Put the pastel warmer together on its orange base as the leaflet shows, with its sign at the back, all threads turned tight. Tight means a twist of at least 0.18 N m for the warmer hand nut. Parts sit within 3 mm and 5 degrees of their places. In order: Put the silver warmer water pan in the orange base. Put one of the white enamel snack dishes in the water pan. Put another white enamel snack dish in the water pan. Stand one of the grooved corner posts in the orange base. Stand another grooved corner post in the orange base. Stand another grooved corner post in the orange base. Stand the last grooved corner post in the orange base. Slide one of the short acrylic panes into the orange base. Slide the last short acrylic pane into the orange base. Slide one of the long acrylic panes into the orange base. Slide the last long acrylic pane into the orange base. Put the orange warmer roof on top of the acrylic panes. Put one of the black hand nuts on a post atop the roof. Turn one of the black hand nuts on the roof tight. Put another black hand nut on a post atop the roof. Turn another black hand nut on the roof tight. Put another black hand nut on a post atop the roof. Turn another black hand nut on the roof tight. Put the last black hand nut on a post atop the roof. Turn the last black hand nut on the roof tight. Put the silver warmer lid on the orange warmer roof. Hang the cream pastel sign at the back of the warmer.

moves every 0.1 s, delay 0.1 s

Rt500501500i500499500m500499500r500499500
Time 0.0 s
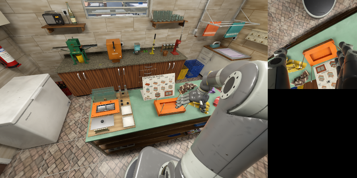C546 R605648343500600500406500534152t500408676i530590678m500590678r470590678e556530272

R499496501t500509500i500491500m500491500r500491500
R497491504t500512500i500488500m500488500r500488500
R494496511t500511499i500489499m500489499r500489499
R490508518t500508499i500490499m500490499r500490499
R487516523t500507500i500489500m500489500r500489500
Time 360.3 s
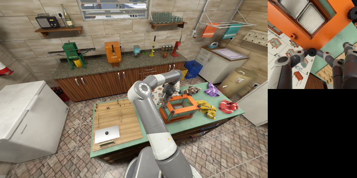C546 R576675385499600498451498413024t500475676i530600675m500523678r470603673e506582321

R501498499500447500500t500496500i500503498m500503500r500502499
R501498500500446500500i500511493m500503500r500509494
R501499500500445500500t500498500i500517489m500503500r500512491
R501499500500446500500i500518488r500508494e515480492
R501500500500446500500t500499500i500513490r500513490
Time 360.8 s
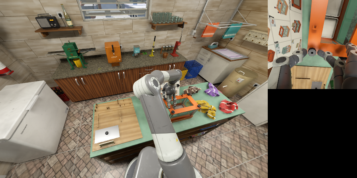C546 R576674385501600498550498413033t500471676i530613667m500527677r470610669e515569317

R500500500500446500500i500507494r500513490
R500499500500446500500i500505496r500511491
R500499500500447500500
R500500500500447500500i500505496r500504496
R500500500500446500500r500505496
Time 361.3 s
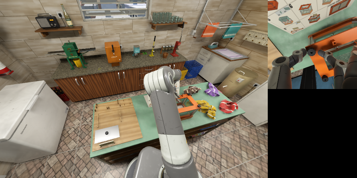C546 R576674386502600500600498499034t500470676i530623659m500528678r470621661e526559313

R501499500500446501500e521487493
R501499500500446501500
R500500500500446500500i500502498r500501499
R499500500500446500500
R500500500500446500500
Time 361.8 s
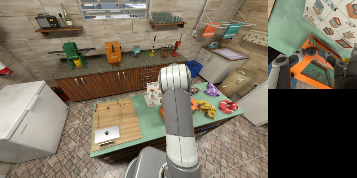C546 R576674386501600502551498586034t500470676i530623659m500528678r470625657e538552309

R500500500500446501500
R500500500500446501500e519496496
R500499500500447500500i500503497
R499499499500446500500
R500500499500446500500
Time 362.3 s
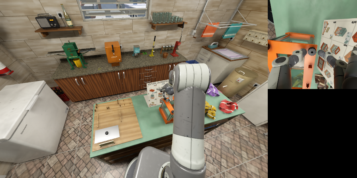C546 R576674386499600502452498588034t500470676i530623659m500528678r470625657e550550307

R501501499500446500500
R500500500500448500500
R500499500500458501500
R500500500500470501500
R501500500500484500500e501501501
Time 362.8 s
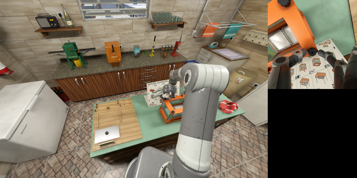C546 R576674385498600500401498515034t500470676i530622659m500528678r470625657e559550306

R500500500
hold
hold
R501501500t500504500i500502498m500497500
R500502500t500511500m500489500
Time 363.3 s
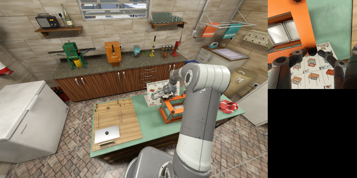C546 R576674385498600500400498506034t500470676i530622659m500528678r470625657e558550306

Rt500502500m500500501
Rt500504499i500502498m500494499r500498502
R500500499500503500500t500508497i500499501m500486495r500494505
R500500500500508500500t500516495i500495504m500476491r500493506
R500500500500516500500t500515495i500492506m500478491r500493506
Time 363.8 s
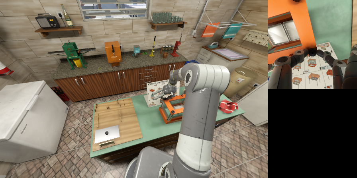C546 R576675385498600500400498509020t500477675i530620661m500520677r470621660e557550306

R501500500500525500500i500491506r500492506
R501500500500538500500t500514495i500492506r500492506
R500500500500548500500i500492505r500492506
R501500501500552500500i500492505r500492505
R501500501500553500500i500496503
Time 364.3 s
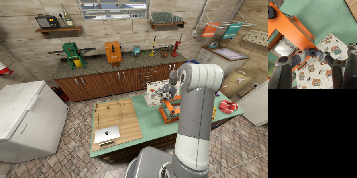C546 R576675385498600501428498569018t500478675i530608670m500520677r470611668e551550307

R501500501499553499500i500495503r500497502e478503505
R501500501499554499500r500496502
R501500501500554500500i500502499r500495502
R502500500501553500500r500497501
R502500500500553500500r500496502e477508505
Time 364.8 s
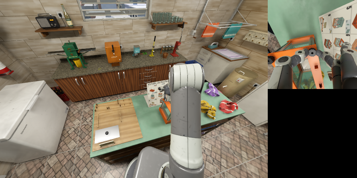C546 R576675386500600502522498597018t500478675i530600675m500520677r470602673e540552309

R502500500500553500500r500494503
R502500500500553499500
R503500500500554499500
R503500500500554500500
R503500499500553500500
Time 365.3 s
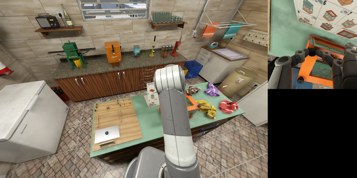C546 R576675386502600501595498531018t500478675i530606672m500519677r470596676e528558313

R502501499499553500500e477517509
R502500499499553500500
R502500499500553499500
R502501499500554499500
R502500499500553500500
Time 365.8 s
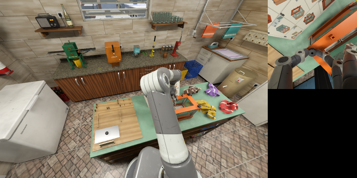C546 R576675385501600499576498435018t500478675i530606672m500519677r470596676e516567317

R502500499499553500500
R501501499499554500500e482526508
R501501499500554500500
R501500499500553500500
R501501499499551500500
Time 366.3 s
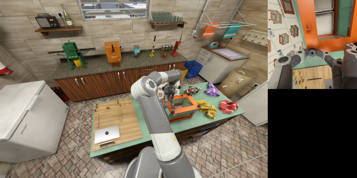C546 R576675385499600499483499401018t500478675i530606672m500519677r470596676e507580321

R501501499499542500500
R501500499500530500500
R501500499500516500500
hold
hold
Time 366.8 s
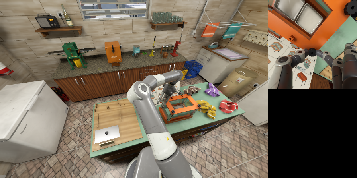C546 R576675385499600499432498427018t500478675i530606672m500520677r470596676e504586322

Rt500511496i500501499m500485494r500499500
R500500499500497500500t500504499i500501500m500495499
R500500499500491500500t500499500m500501500r500501500
R500500499500482500500t500498500m500502500r500501500
R501499499500466500500t500497500m500503500e507486497
